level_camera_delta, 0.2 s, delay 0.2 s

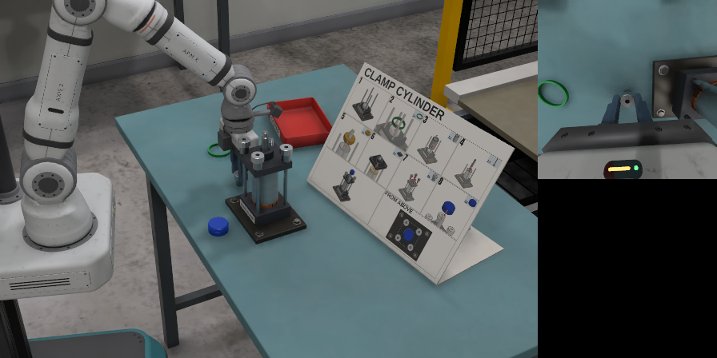R -64 992 1419, 0 100 0, 45 0 -89, 25. Camera 1027, 0 58 81, 100 0 0

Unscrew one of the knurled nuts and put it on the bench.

R500501500500500500512
